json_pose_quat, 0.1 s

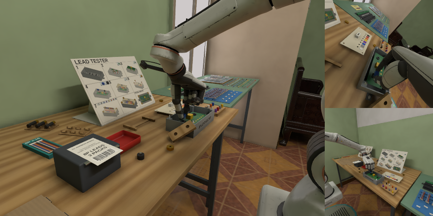R 500 -189 64, -2 -7 -100, -13 -99 7, 5, tips 18 45 175, 24 80 177, 10 64 89, -15 61 79, -32 59 72. Base. Camera 206 471 317, 49 -82 -31, -85 -52 2
{"arm": {"position": [0.500, -0.189, 0.064], "rotation": [0.034, 0.997, -0.065, -0.010], "gripper": 0.005, "thumb": [0.018, 0.045, 0.175], "index": [0.024, 0.080, 0.177], "middle": [0.010, 0.064, 0.089], "ring": [-0.015, 0.061, 0.079], "little": [-0.032, 0.059, 0.072]}, "base": [0.000, 0.000, 0.000]}

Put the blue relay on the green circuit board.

{"arm": {"gripper": 0.000, "thumb": [0.025, 0.080, 0.162], "index": [0.030, 0.046, 0.161], "middle": [0.009, 0.064, 0.089], "ring": [-0.014, 0.061, 0.080], "little": [-0.031, 0.059, 0.072]}}
